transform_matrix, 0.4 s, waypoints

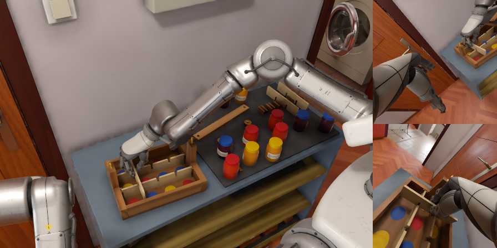R 652 219 90, 6 5 -100, 32 95 6, 0, tips 17 42 135, 26 58 136, 8 59 135, -11 46 61. L 547 517 265, 0 0 -100, -94 34 0, 104, tips 9 10 133, 25 -112 135, 7 -113 135, -11 -113 131. Base. Camera 18 555 944, 55 -49 -68, -65 -76 2
right matrix: -0.946 0.318 0.058 0.652 0.321 0.946 0.046 0.219 -0.040 0.062 -0.997 0.090; gripper: 0.000; thumb: 0.017 0.042 0.135; index: 0.026 0.058 0.136; middle: 0.008 0.059 0.135; ring: -0.011 0.046 0.061
left matrix: -0.344 -0.939 0.001 0.547 -0.939 0.344 0.001 0.517 -0.001 -0.001 -1.000 0.265; gripper: 0.104; thumb: 0.009 0.010 0.133; index: 0.025 -0.112 0.135; middle: 0.007 -0.113 0.135; ring: -0.011 -0.113 0.131
base: 0.000 0.000 0.000

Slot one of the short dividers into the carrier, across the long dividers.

right matrix: -0.946 0.319 0.057 0.652 0.321 0.946 0.046 0.218 -0.039 0.062 -0.997 0.077; thumb: 0.021 0.067 0.124; index: 0.022 0.043 0.130; middle: 0.006 0.047 0.129; ring: -0.011 0.045 0.061
left matrix: -0.344 -0.939 0.000 0.547 -0.939 0.344 0.001 0.517 -0.001 0.000 -1.000 0.265
